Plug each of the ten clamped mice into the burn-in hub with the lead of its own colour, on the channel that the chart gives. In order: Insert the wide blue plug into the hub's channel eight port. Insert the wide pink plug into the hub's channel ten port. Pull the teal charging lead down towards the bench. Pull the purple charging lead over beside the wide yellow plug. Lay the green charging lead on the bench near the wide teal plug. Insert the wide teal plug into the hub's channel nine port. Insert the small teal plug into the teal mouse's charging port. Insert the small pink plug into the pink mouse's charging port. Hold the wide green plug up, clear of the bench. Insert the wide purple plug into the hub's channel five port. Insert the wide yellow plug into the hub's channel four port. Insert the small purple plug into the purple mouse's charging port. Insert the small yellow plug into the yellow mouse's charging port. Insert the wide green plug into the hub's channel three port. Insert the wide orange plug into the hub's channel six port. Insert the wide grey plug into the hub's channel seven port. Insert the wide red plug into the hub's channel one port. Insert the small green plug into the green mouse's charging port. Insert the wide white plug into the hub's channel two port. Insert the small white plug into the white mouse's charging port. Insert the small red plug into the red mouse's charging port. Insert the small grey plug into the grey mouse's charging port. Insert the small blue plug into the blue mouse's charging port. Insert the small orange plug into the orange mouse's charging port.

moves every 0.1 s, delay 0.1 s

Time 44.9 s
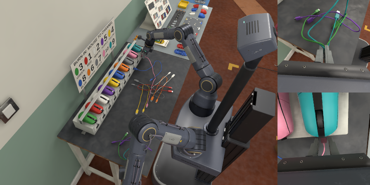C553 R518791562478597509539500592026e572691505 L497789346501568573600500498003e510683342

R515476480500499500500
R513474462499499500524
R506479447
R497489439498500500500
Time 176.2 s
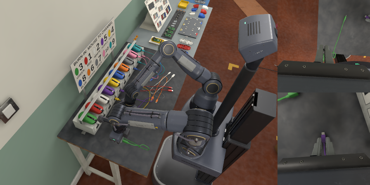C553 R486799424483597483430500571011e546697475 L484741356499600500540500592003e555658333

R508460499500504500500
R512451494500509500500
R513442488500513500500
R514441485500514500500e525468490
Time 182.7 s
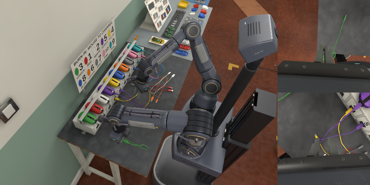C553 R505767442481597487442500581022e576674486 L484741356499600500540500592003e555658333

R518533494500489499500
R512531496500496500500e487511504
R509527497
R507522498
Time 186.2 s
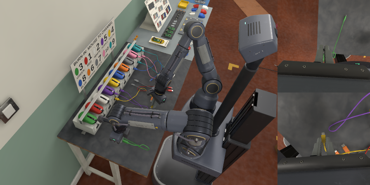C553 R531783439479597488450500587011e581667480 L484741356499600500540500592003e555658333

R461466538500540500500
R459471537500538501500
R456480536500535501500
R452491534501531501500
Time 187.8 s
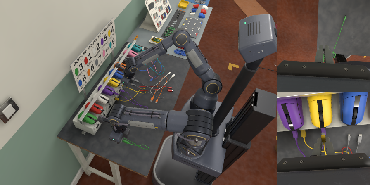C553 R483776471477597509539501592011e562679478 L484741356499600500540500592003e555658333

R495500502
R494500502
R496499502
R496499502
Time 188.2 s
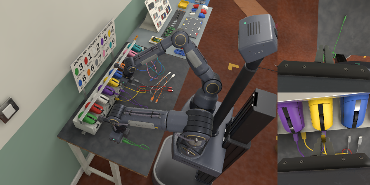C553 R480777471477597509539501592011e561680478 L484741356499600500540500592003e555658333

R497499503
R496499503
R495499503
R494500504
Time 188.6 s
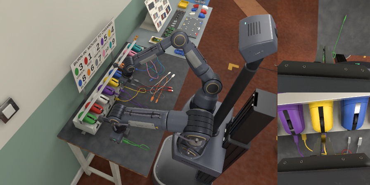C553 R479776472478597509539501592011e560681479 L484741356499600500540500592003e555658333

R492500504
R492500504501500502500
R493500504
hold
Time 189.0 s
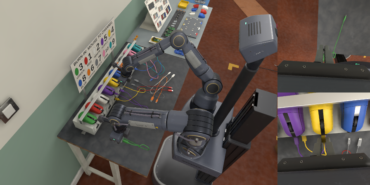C553 R478776472478597509539500592011e559683479 L484741356499600500540501592003e555658333

hold
R499500501
R502500500
R503500499
hold
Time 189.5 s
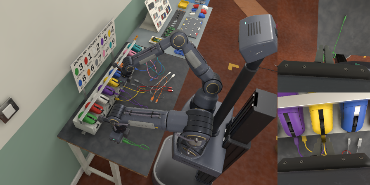C553 R478777472477597509539500592011e560682478 L484741356499600500540500592003e555658333

hold
R503499499500500499511 L505505509504500498500
R504498499 L509512520510500496500
R509491496 L515521533516500493500
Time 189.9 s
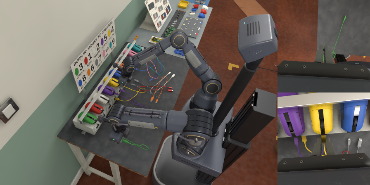C553 R478777472477597510539500592011e560681478 L484742358500600501540499592003e555658333

R514482492499500501500 L519526542520500491500
R521475482497500501500e522482503 L521530549523500490500
R527474472494500502504 L520531550524500489500
R528480460490500503500 L521531551525500489500
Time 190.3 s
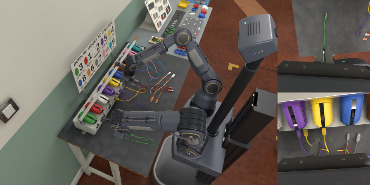C553 R484771469476597508539502592022e565677478 L491752374512596527538470588003e549659336

R527488451486499504500 L521531551525499489500
R526494446484499505500 L520530548524499490500
R525496445483500506500 L518528544522499491500
R525497444483500506500 L514521535517500493500
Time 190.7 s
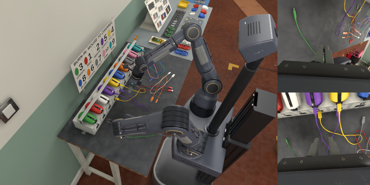C553 R495765450471595491538520590026e576670479 L498765394525578557531438572003e535664340

R525497444483500506500 L510514524512500495500
R525496444483500507500 L506507512507500498500
R525496445483500507500 L503502504
R524496448484500506500
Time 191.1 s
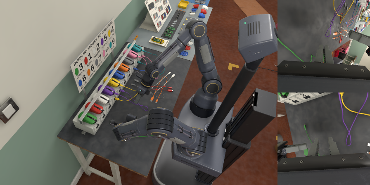C553 R505764428463588470536543583026e581667478 L502772405530564570526424559003e525670342

R521497453486500506500
R516497464489500505500
R512498475493500503500
R506499488496500502500
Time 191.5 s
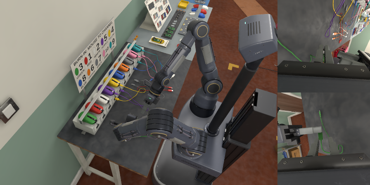C553 R513763409456577454531561572026e582665475 L502772405530564571526423559003e524670341

R503500496
hold
hold
hold
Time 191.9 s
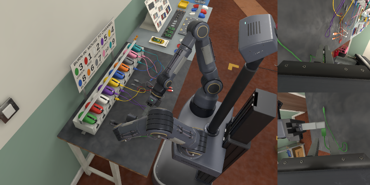C553 R515762406455575451531564570026e582665474 L502772405530564571526423559003e524670342

R497505497
R494511493
R491515490
R491516490
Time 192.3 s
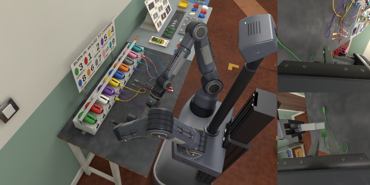C553 R513765405455575451530564570026e579665473 L502772405530564571526423559003e524670342

R491515491
R493512493
R496507496
hold
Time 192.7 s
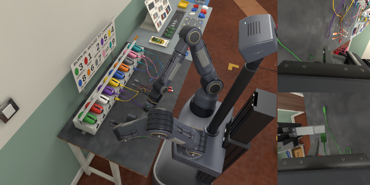C553 R509771401455575451530564570026e571668467 L502772405530564571526423559003e525670342

hold
R501499500500500500474
hold
hold
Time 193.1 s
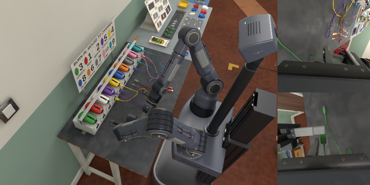C553 R509772400455575451531564570026e570668466 L502772405530564571526423559003e525670342

hold
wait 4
L501499500500500500512
hold
hold
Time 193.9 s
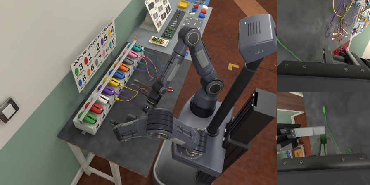C553 R509772400455575451531564570015e570668467 L502772405530564571526423559003e524670342

hold
hold
hold
L500496496
L496489489
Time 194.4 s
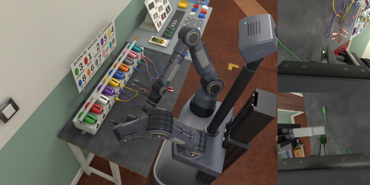C553 R509772400455575451531564570015e570668467 L502772405530564571526423559015e525670341

L492481479
L489475471499501500500
L487474464495504503510
L485475458490508506500
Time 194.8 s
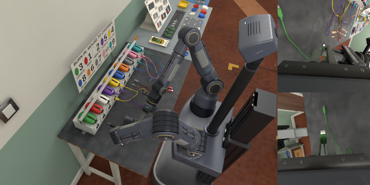C553 R509772400455575451531564570015e570668467 L499764395530565570526424559015e529668338

L484478451486512510500
L484481448483514512500
L483483445481516515500
L483483444481517517500
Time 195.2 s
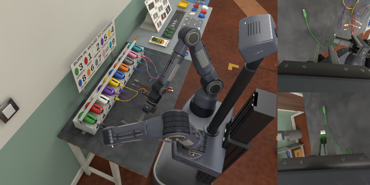C553 R509772400455575451531564570015e570668467 L492755375530582549547443567025e537663336

L484483445482516518500
L483482444483516519500
L483483445485516519500
L484484448487515519500
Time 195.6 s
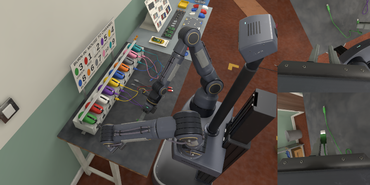C553 R509772400455575451531564570015e570668467 L485748352515596522573474564025e546660333

L487487458490512516500
L491490470492509512500
L495494482495506508500
L499497493
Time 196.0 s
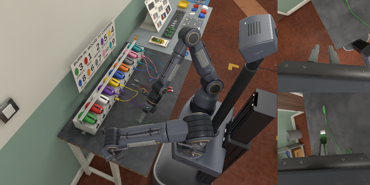C553 R509772400455575451531564570015e570668467 L480744336498600508585498553025e555659330

hold
L501499500
hold
R499495503501500500500
R495487507503500499500
R485483515507499496500
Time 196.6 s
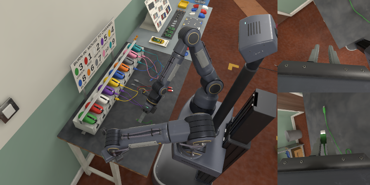C553 R508771401455575452531564571015e570668467 L479743335496600507585500552025e556658330

R474487526514499493500e500502504
R463492536521499490500e489506494
R459497540524500489500
R457498542525500490500
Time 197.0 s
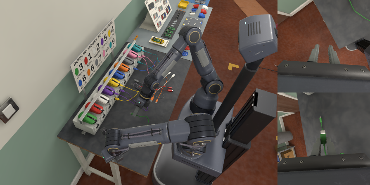C553 R498766410463586466534547581015e570669468 L480743335496600507585500552025e556659330

R456499543526500491500
R458504539523500492500
R462512533519500494500
R470521525513500496500
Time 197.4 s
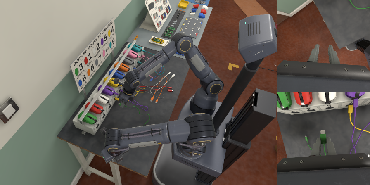C553 R480766426475597497538513591015e559675459 L479743335496600507585500552025e556659330

R482526515507500499500
R491529507
R496528503501500501500
R497527502
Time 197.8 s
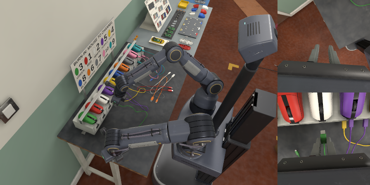C553 R471776433479597509539500592015e549685454 L479743335496600507585500552025e556659330

R497527502
R497524502
R498522502
R499515501
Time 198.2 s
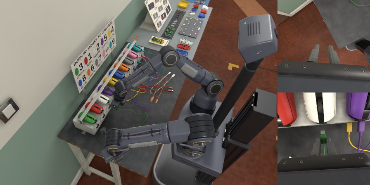C553 R469787434479597509539500592015e545690452 L479743335496600507585500552025e556659330

hold
hold
hold
hold
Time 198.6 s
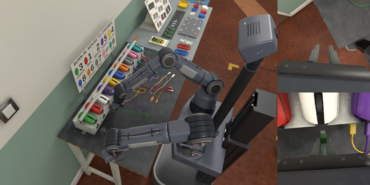C553 R469791434478597509539500592015e544692452 L480743335496600507585500552025e556659330

R499500502500501499500
R496500504
R495500504
R496499503 L501499501
R496499502
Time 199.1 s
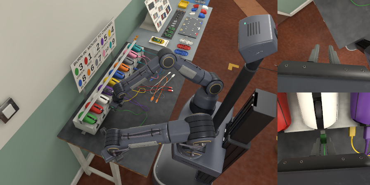C553 R467792435480597509539499592015e543694452 L479743335496600507585500552025e556659330

R496499502
R496499503
R494499504
R494499504
